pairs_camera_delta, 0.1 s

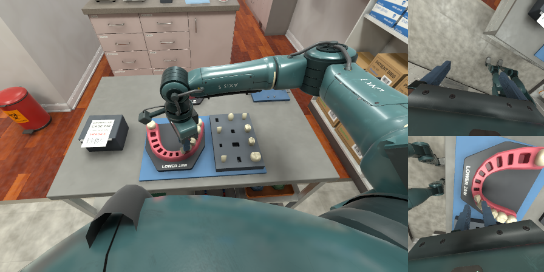R -61 21 558, 0 62 79, -47 -69 55, 25. L -530 86 257, 0 62 79, 94 -27 21, 110. Base. Head -20 52. Camera 1408, 0 -62 -79

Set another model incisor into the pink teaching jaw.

R: position x=+42 y=-2 z=-14 rotation rx=+0.0 ry=+4.6 rz=+5.9 grip=+6 | L: position x=+0 y=+0 z=+0 | base forward=+0 left=+0 turn_left=+0.0
